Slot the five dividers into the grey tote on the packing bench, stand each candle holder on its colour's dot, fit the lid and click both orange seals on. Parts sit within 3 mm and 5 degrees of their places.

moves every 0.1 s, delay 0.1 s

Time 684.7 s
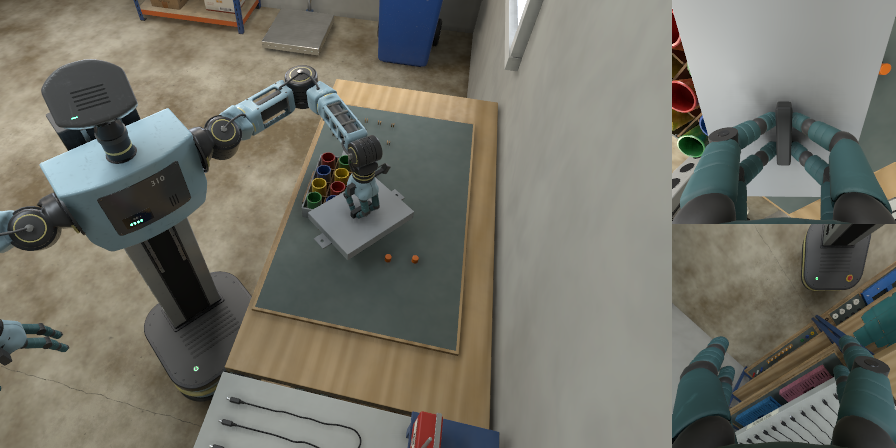C553 R344725334500600500578500563112t519434631i519566631m481566631r481434631e277682367 L518750458501600499566499425009t518513630i519487631m481487631r481513631e473691523

L481499547500477501500e461480525
L481499547500477501500e460484523
L481498547500477501500
L482499546500478501500
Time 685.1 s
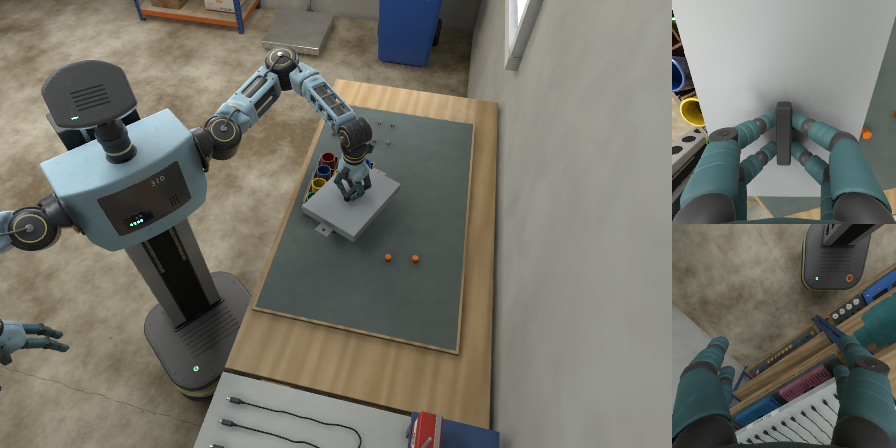C553 R345725334500600500578500563112t519434631i519566631m481566631r481434631e277682367 L513750472500600499582499443009t518513630i519487631m481487631r481513631e462686530

L482499545500478500500
L483499542501480500500
L486499535501483500500
L490499525501488501500
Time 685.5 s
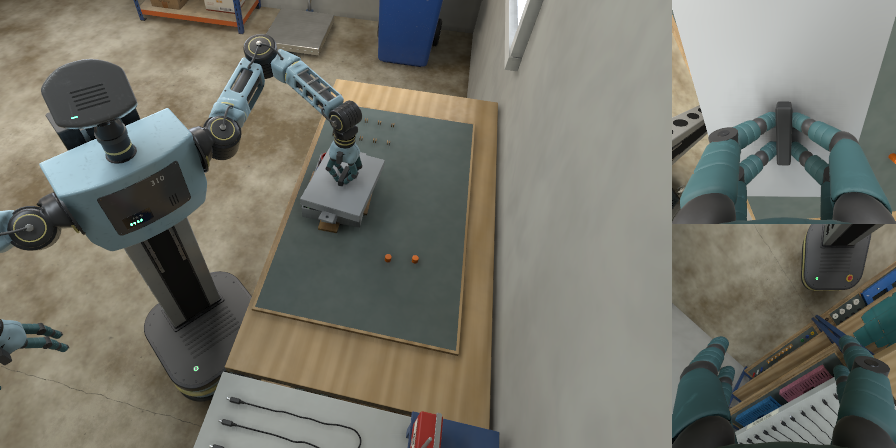C553 R344725334500600500578500563112t519434631i519566631m481566631r481434631e277682367 L507750488501600499594499466009t518513630i519487631m481487631r481513631e448681535

L495499514t500477487r500465476
L498499506500497500500
hold
L499499500500500500500
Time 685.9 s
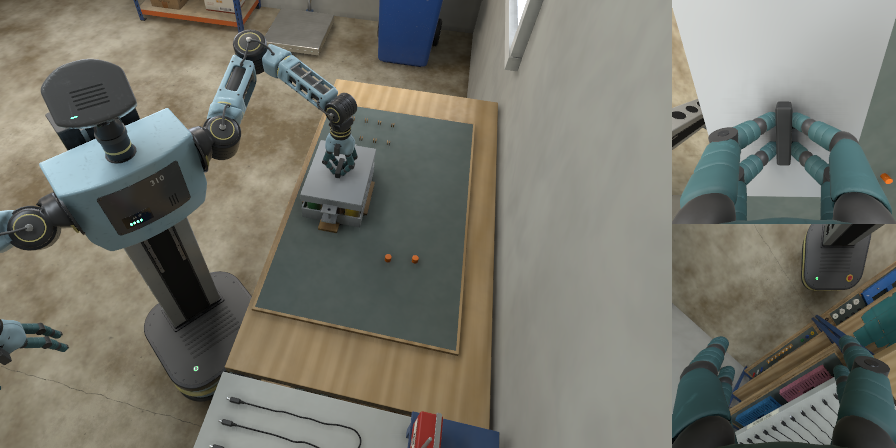C553 R344725334500600500578500563112t519434631i519566631m481566631r481434631e277682367 L505750495500600500597500477009t518512630i519487631m481487631r481513631e442680536

hold
hold
L500502499501500501500
L500505499
L500508499
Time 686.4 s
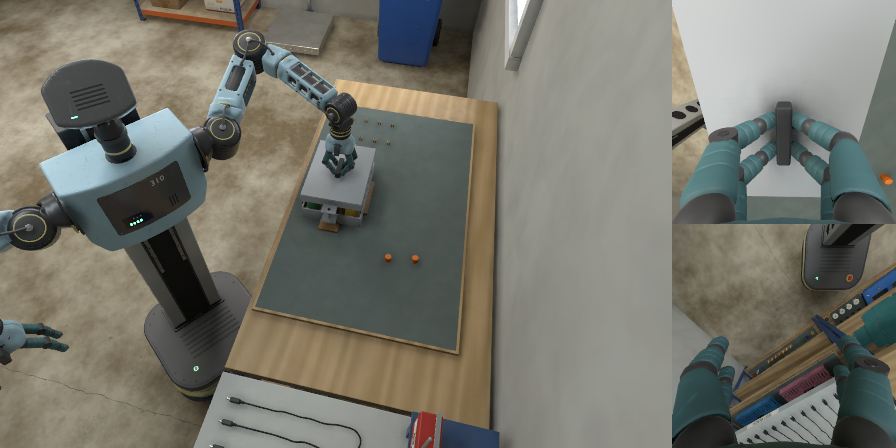C553 R344725334500600500578500563112t519434631i519566631m481566631r481434631e277682367 L504751495499600500597501477009t518512630i519487631m481487631r481513631e443680536

L500509499
L500509500
L499510500
L499510500
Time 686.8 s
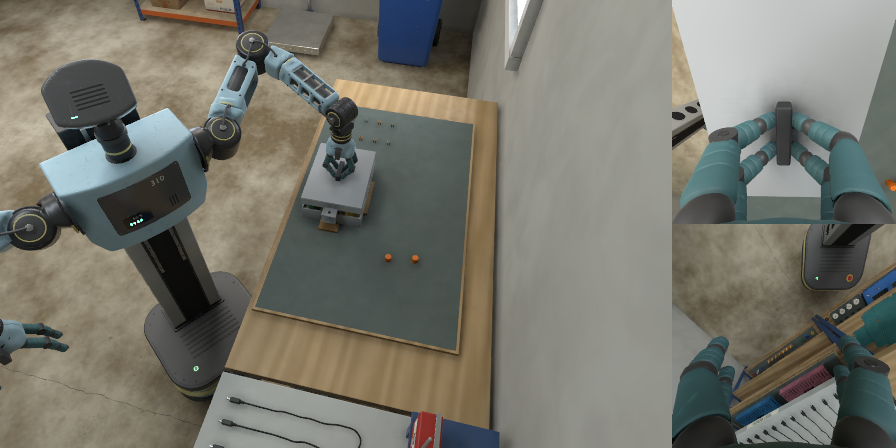C553 R344725334500600500578500563112t519434631i519566631m481566631r481434631e277682367 L505754495499600501597501477009t518512630i519487631m481487631r481513631e444680536

L499511500e502504501
L500509501
L500506500
L499503500
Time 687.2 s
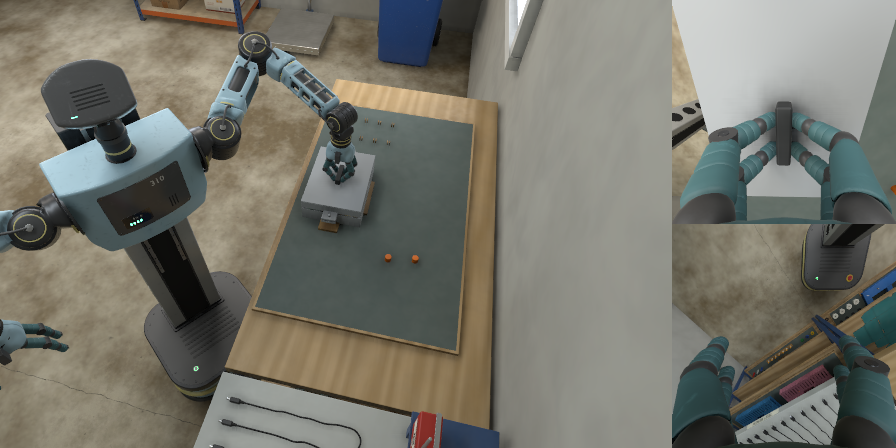C553 R344725334500600500578500563112t519434631i519566631m481566631r481434631e277682367 L505758494499600500597501477009t518512630i519487631m481487631r481513630e445681536

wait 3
Lt500483492i500530483m500528484r500472484
Lt500494498i500511496m500510496r500490496
L500500501t500501500i500499500m500499500r500501500
Lt500503500i500497500m500497500r500503500
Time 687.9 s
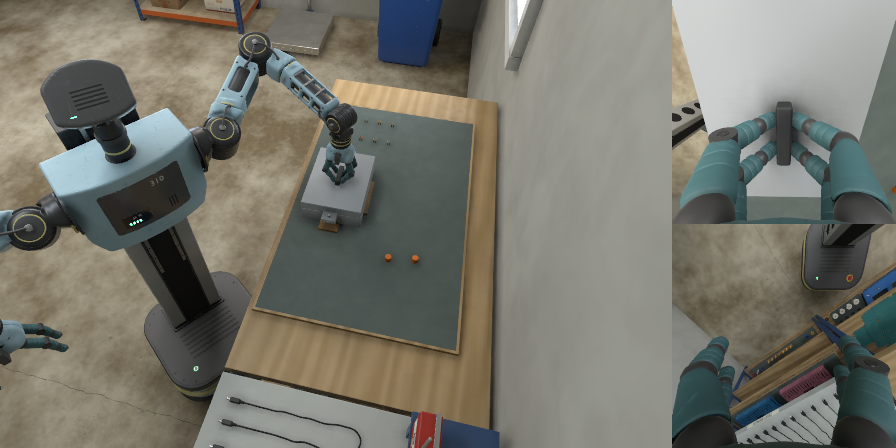C553 R344726334500600500578500563112t519434631i519566631m481566631r481434631e277682367 L504758494499600501597501477011t518514631i519487631m481487631r481514631e445681536

Lt500504500i500495500m500495500r500505500
Lt500508500i500492500m500492500r500507500
hold
Lt500504500i500496500m500496500
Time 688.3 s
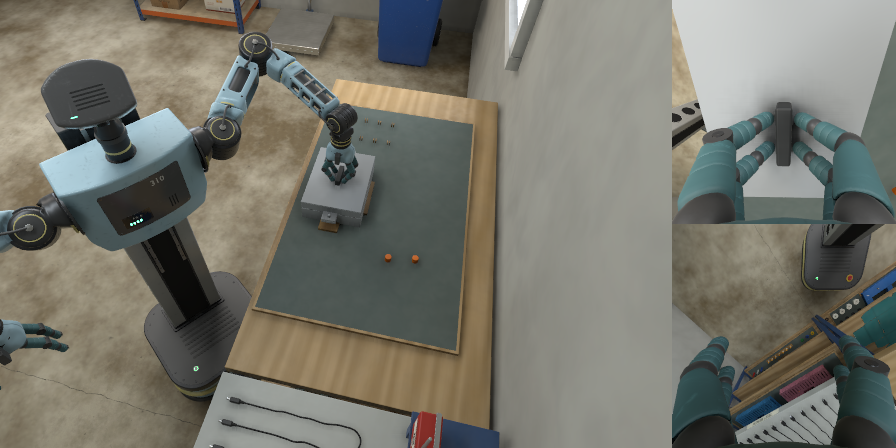C553 R344725334500600500578500563112t519434631i519566631m481566631r481434631e277682367 L505759495499600501597501477024t518520631i519480631m481480631r481519631e445681536

hold
L500500499
hold
hold
hold
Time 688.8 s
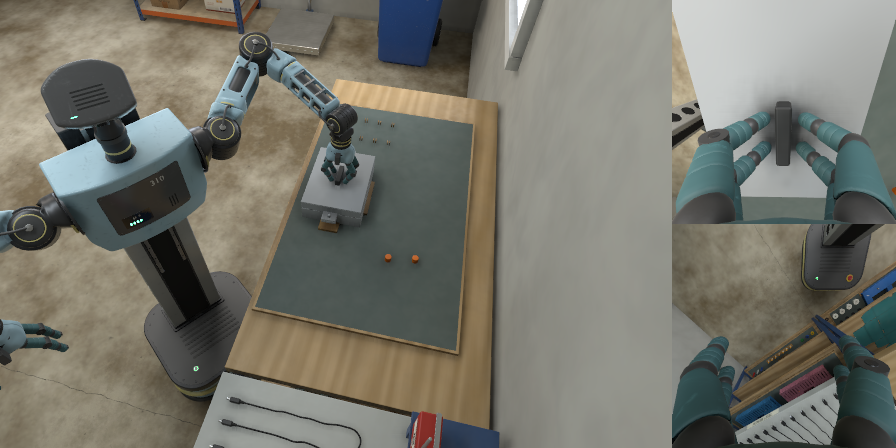C553 R344725334500600500578500563112t519434631i519566631m481566631r481434631e277682367 L505759494499600501597501477028t518522631i519478631m481478631r481522631e445681536

L500490498
L502480495
L507468485
L514463473r500501500
L520466459e536508489
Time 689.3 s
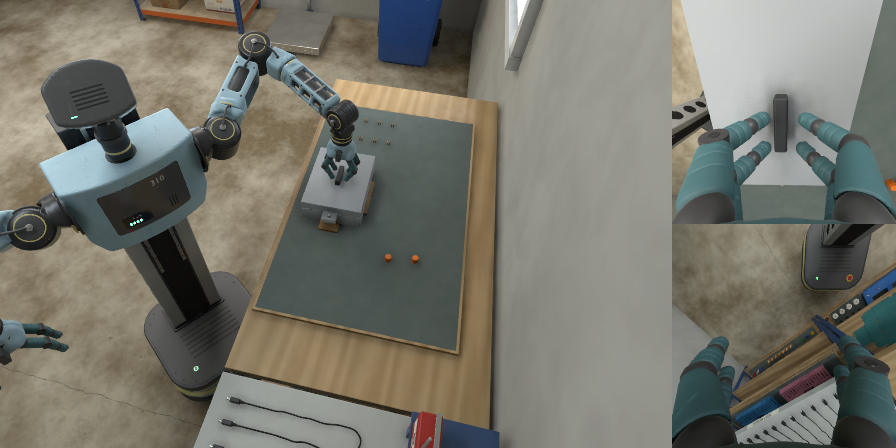C553 R344725334500600500578500563112t519434631i519566631m481566631r481434631e277682367 L506753492499600501597501477028t518522631i519478631m481478631r481522631e446680536

L525474451
L528483445
L529490443
L528495442
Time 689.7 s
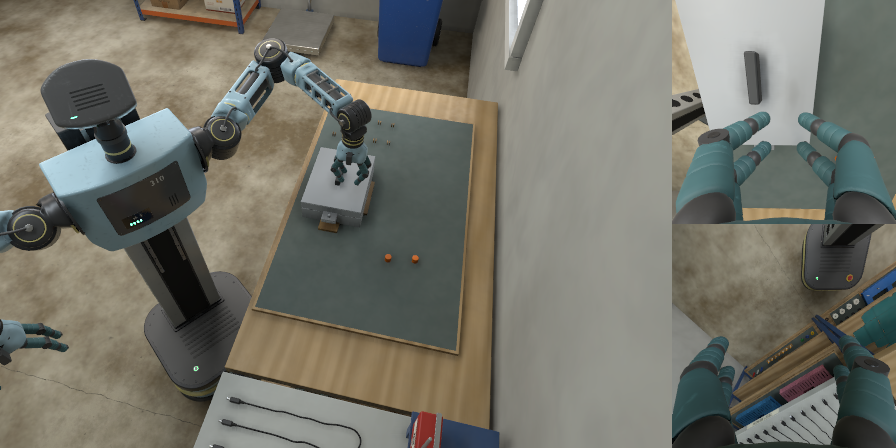C553 R344725334500600500578500563112t519434631i519566631m481566631r481434631e277682367 L515742474499600501597501477028t518522631i519478631m481478631r481523631e465685527

L528498443
L528501443499500499500
L528504443
L528509443
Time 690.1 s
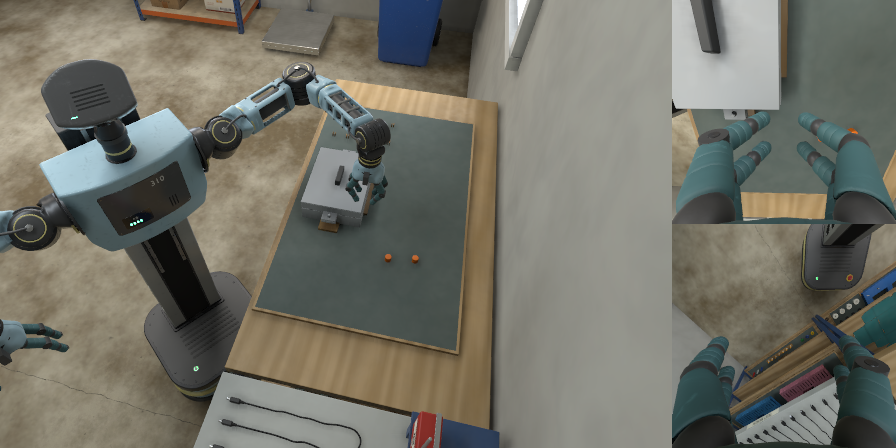C553 R344725334500600500578500563112t519434631i519566631m481566631r481434631e277682367 L525741454498600501597502477028t518522631i519478631m481478631r481523631e483698512

L527515444e531535443
L525524448e522530446
L522532453e515523452
L517542463
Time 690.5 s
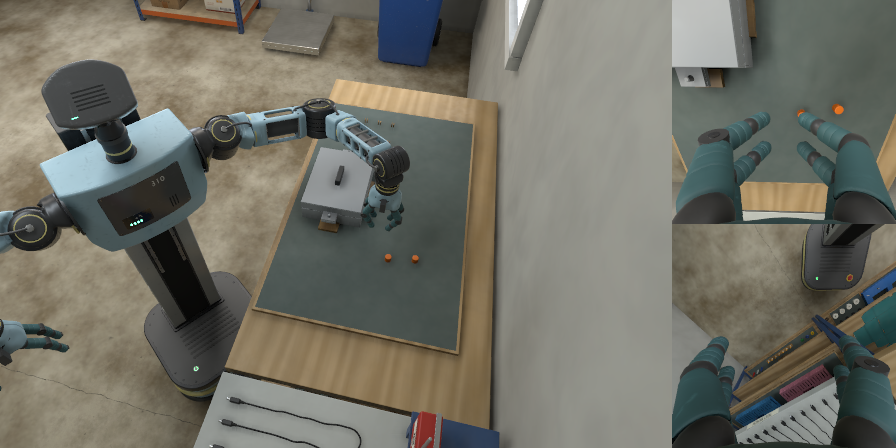C553 R345726333500600500578500563112t519434631i519566631m481566631r481434631e277682367 L534747435498600500597502477028t518522631i519478631m481478631r481523631e492710493

L513547473
L508543485
L504533494499500498500
L500519499
